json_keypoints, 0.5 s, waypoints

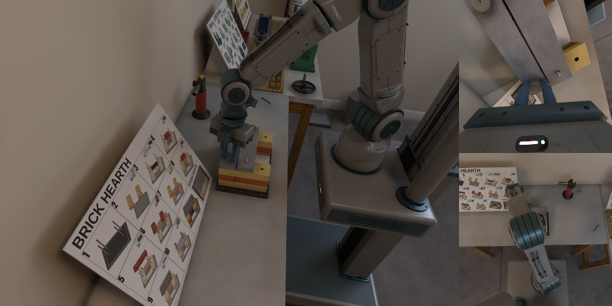R 465 155 114, 0 1 -100, -92 40 0, 25. Base. Camera 397 753 683, 8 -73 -68, -98 -17 6
{"arm": {"points": [464.9, 154.6, 234.3, 485.2, 146.3, 114.3, 444.3, 164.2, 114.4]}, "base": [0.0, 0.0, 0.000]}

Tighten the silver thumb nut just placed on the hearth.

{"arm": {"points": [464.9, 155.3, 236.0, 481.5, 131.9, 115.8, 446.8, 180.5, 116.3]}}
